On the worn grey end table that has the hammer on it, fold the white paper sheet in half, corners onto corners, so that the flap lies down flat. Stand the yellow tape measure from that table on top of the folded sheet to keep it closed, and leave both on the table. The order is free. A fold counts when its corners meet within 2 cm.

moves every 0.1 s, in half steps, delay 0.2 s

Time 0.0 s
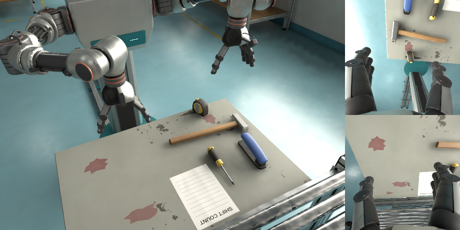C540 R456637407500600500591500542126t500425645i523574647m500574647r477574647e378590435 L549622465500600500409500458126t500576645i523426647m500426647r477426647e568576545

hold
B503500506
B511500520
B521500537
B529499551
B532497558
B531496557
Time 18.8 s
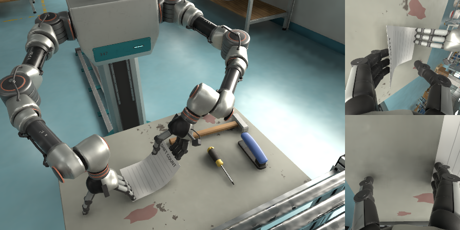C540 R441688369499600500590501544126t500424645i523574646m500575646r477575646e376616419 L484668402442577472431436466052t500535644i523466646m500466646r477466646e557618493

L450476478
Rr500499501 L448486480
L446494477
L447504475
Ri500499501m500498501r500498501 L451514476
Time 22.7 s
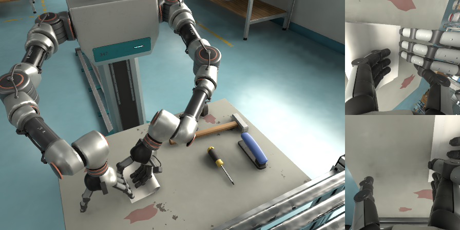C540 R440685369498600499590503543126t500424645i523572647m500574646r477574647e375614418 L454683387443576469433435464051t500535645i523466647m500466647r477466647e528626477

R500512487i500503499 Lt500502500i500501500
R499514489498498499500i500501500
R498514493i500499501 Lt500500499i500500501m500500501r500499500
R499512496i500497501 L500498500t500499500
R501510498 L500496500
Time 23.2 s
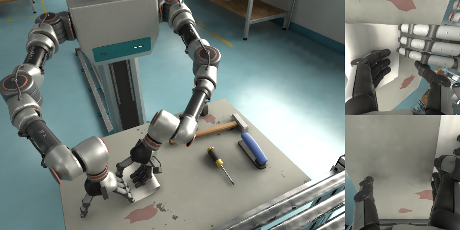C540 R440688366498600499589502545126t500424645i523577645m500574646r477574647e378615418 L454684387443576470433436464053t500536645i523466646m500466646r477466647e527626477

R500508500r500499500 L499496497500498500500
L497498495500494500500r500501500
L496500492500494500500
Ri500498501m500501500r500498500 L496502492500496500500
L498506493500496500500
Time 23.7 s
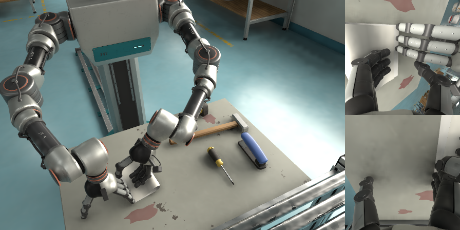C540 R440688366499600499589501546126t500424645i523575646m500574646r477575646e378616419 L454683387444577468433436462052t500535645i523466647m500465647r477466647e527626477

L501508498
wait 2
Ri500497502 Li500499500
Lm500499500r500499500
Rr500499501 L501502498
R500502500 Li500499499
R499496502
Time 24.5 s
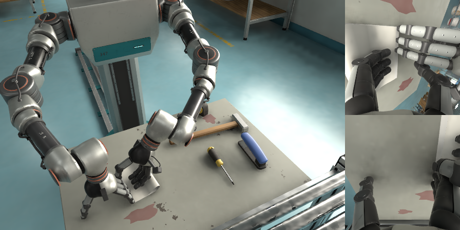C540 R440688366499600499589501546126t500424645i523575647m500574647r477574646e378616419 L453684386445577467434436461051t500535645i523467647m500467647r477467647e526626476

R499488502i500497501
R499482502r500501500 Li500499500
R507488504499498502500i500499500 Lm500498500
R515500507i500500499
R511510505i500501499
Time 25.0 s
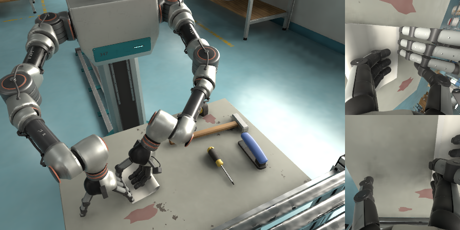C540 R440686367498600499589502546126t500424645i523571648m500574646r477574647e377615418 L453684386445577467434436461051t500535645i523466646m500467647r477467647e526626476

R504518501i500502499 Lt500501500r500498500
R502518501i500503499 Li500500501m500498500
R500512500 L498500499
R500510500i500503499 L500492500m500498500
Rm500499500r500499500 L502482501
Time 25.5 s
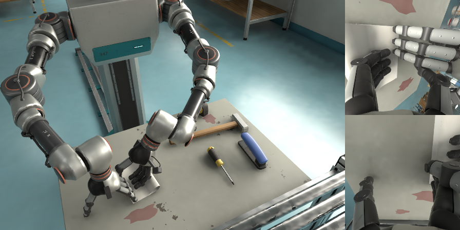C540 R442688368498600499589502546126t500424645i523572647m500575646r477575647e379616419 L453684386445577467434436461051t500535645i523466646m500466646r477466646e526626476

L509464505500504500500m500500501r500500501
L516450509500508500500m500501500r500501500
Rm500498501 L517452512500508500500
L516462509500506500500
Rr500498500 L509482505502504501500
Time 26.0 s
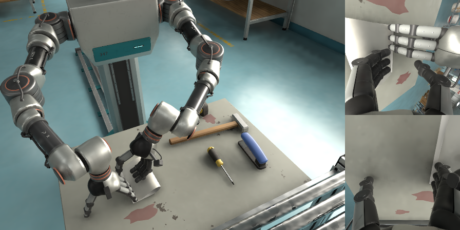C540 R442688368499600499589501546126t500424645i523575646m500575646r477575646e379616419 L456673388444577469432436464052t500536645i523466647m500466647r477466647e531620477

L502494501
hold
Ri500499501m500497502r500499501
L502502501t500503500i500497500m500497500r500497500
Ri500498501 L506500502503490497500t500508500i500492500m500492500r500492500e507478498
Rm500497501 L510498503509478492500t500513500i500486500m500487500r500486500
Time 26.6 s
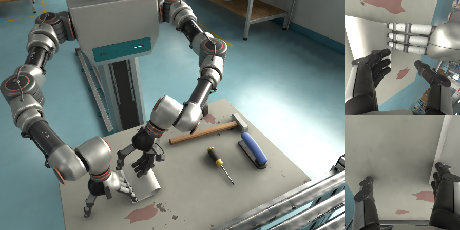C540 R442688368499600499589501546126t500424645i523576646m500575646r477574646e379616419 L457671389443577470432436465052t500536645i523466647m500466646r477466647e533619477

Rm500497501 L515496507516468490500t500517500i500483500m500483500r500483500
Ri500498501 L520496508521458488500t500519500i500482500m500482500r500482500
Rm500497501 L525494508524452489500t500515500i500486500m500486500r500487500
Ri500497501 L525492508526450491500
L525492508527450494500i500497499
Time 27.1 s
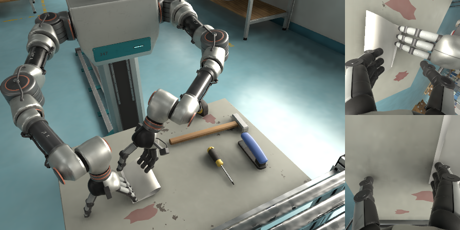C540 R442688368499600499589501546126t500424645i523575646m500575647r477574647e379616419 L461670390456584467439445443086t500552645i523448647m500448647r477448647e534608476

L523494507528452496500
Rm500497501 L519500506529452501500r500499500
L516506503529450503500
L511510499526450504500
L504514499525452508500
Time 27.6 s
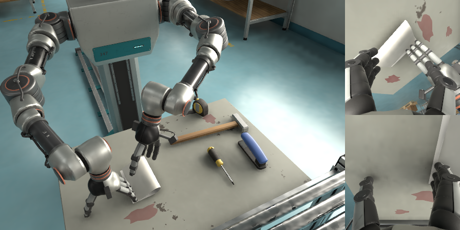C540 R442688368499600499589501546126t500424645i523574646m500574647r477574647e379616419 L468669393474593474473467410103t500561645i523441647m500440647r477441647e530598474

L504516499524452510500
Ri500497501m500496501r500501500 L506516500521452513500
R498508499 L506518500521452515500
L506518500518450516500
L504522499514456515500
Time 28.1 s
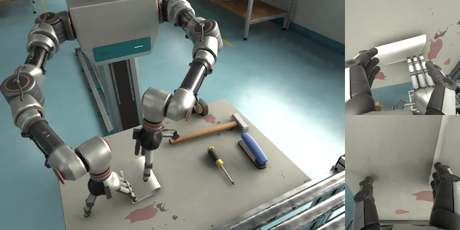C540 R442688368499600499589501546126t500424645i523574646m500574646r477574647e379616419 L470673393475596485526491404103t500561645i523440647m500440647r477440647e526601472

Rm500497501 L506530500510466514500
L508538500508480509500
Rr500499500 L510542501503492503500
L508538502
L508532502
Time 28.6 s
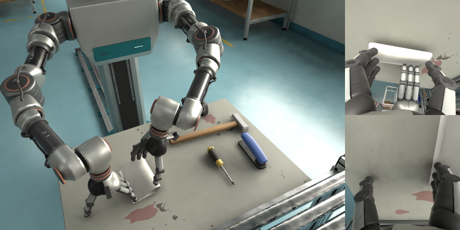C540 R442688368499600499589501546126t500424645i523574646m500573646r477574647e379616419 L471679394469594487554506416103t500561645i523440647m500440647r477440647e527606473

L506526502
Rm500498501 L503520499
L501516498
L500512500
Ri500497501
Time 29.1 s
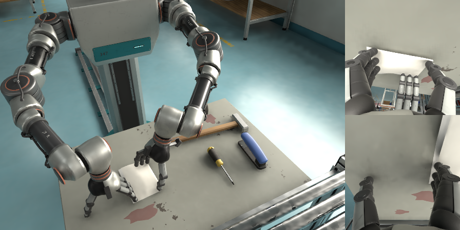C540 R442688368499600499589501546126t500424645i523574646m500573646r477574647e379616419 L473687394469594487555506417103t500561645i523440646m500440647r477440647e528611474

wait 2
L502504501t500495500i500507501m500505500r500505500
L503496503500502500500t500489500i500512501m500511500r500510500
R498504499m500498501 L507478511500508500500t500488500i500513501m500511500r500511500
R498496499 L514460523501514498500i500512500m500511500r500511500
R498484499499502504500 L524446539502524494500t500494500i500511500m500512500r500511500
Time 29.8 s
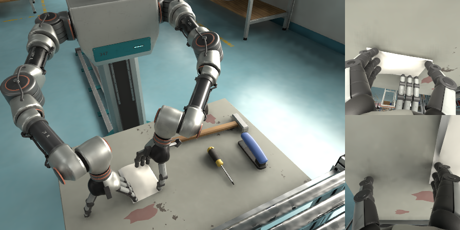C540 R442688368499600499589501546126t500424645i523574646m500574646r477574646e379616419 L473687395469594486554506416095t500558645i523444647m500445647r477445647e528611474

R497468501499504502500i500499501m500500501 L533438554504534493500t500496500i500509500m500510500r500511500
R494450500499506502500i500502500m500501500e495488496 L537436562503538490500t500494500i500505500m500505500r500505500e547442523
R484440497499510502500i500502499m500502499e480466496 L540442567503540490500t500492500i500503500m500503500r500504500e547444525
R467444492500510500500m500501499 L547458577503542490500t500497500i500503500m500503500r500503500
R451450483 L553474587501544490500t500483498i500511499m500512499r500512499
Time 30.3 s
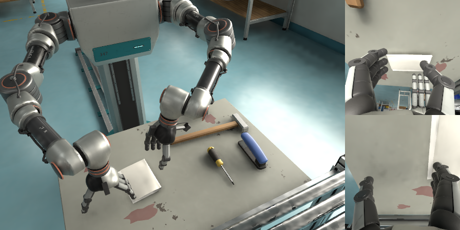C540 R442681368497600499590503544126t500424645i523573647m500573647r477574647e377613418 L480673407472596494532504405070t500548645i523460647m500460647r477460647e540599479

R441456475 L558484595501546490500t500498500i500501500m500501500r500501500
R437462474 L561492601501548490500t500494499i500502499m500501499r500501499
R452472479 L560496602499548489500t500502500i500495500m500495500r500495500
R469482486 L560496602499548489500i500497500
R485492493 L562496603499548489500t500502500e555476567
